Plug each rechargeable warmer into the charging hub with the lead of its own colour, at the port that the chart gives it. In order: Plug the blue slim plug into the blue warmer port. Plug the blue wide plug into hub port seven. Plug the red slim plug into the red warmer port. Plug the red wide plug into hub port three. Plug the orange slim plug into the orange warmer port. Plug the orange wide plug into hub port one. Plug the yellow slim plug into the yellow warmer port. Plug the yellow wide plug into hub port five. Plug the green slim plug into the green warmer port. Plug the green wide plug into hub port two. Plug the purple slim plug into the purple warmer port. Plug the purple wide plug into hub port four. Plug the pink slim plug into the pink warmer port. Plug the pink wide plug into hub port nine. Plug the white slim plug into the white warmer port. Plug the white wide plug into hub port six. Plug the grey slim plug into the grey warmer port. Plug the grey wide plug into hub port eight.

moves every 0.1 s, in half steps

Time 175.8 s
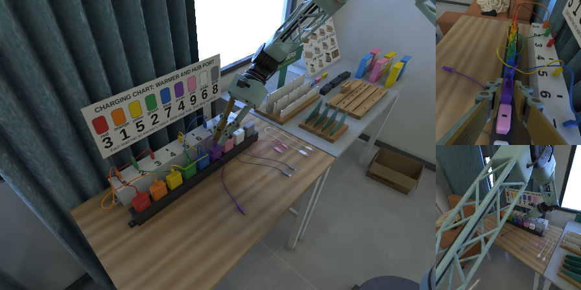C541 R498649434448568449430500571025e597507416

R535456533
R533458533
R524470523
R511484512
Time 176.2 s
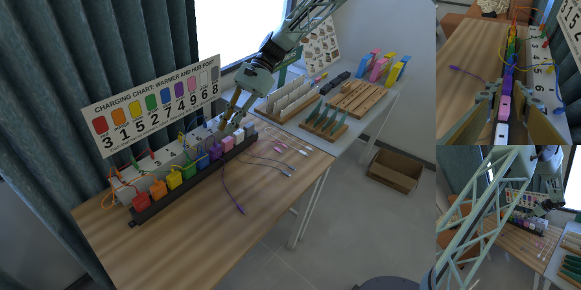C541 R504642440447568449430500572025e603503417

hold
R500502500
hold
hold
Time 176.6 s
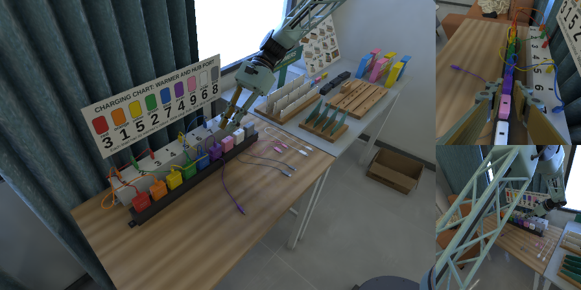C541 R505640441448568449430500571025e604503417

R499498496499502496500
R500494492500506492500
R498486484501512485500
R499480478499516480500
